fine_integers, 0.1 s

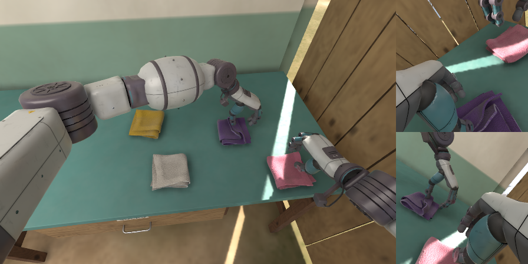R 479 -360 908, 40 0 -92, 92 0 40, 33, tips 21 31 153, 30 85 154, 6 85 155. L 690 -243 854, 0 2 -100, 0 100 2, 50, tips 21 -22 153, 30 -93 155, 6 -93 154. Base. Head -6 52. Camera 183 -8 1452, 62 -6 -78, -10 -99 0
47924,-36016,90757,19926,20023,4105,3294,2129,3136,15301,2953,8486,15438,574,8455,15464,68990,-24288,85412,21,-31376,-309,5033,2120,-2237,15315,2981,-9318,15482,563,-9302,15441,0,0,0,-1010,9013

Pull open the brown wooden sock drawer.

47927,-36020,90762,19925,20024,4110,3287,2125,3108,15307,2952,8506,15436,577,8469,15467,68999,-24650,85481,38,-31407,-274,5036,2141,-2248,15318,2976,-9310,15484,568,-9391,15410,-11,3,3,-996,9001
